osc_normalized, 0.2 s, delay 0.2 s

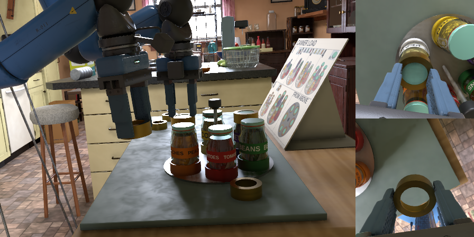R 404 -251 149, 8 -1 -100, -36 -93 -2, 55. L 479 -36 130, 0 0 -100, 98 -20 0, 38. Base. Camera 511 -882 290, -5 98 -20, 100 4 -7

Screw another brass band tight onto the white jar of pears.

[0.000, 0.000, 0.000, 0.000, 0.000, 0.000, 0.05, -0.006, 0.006, -0.021, 0.003, -0.003, -0.661, 0.19, 0.000, 0.000, 0.000]
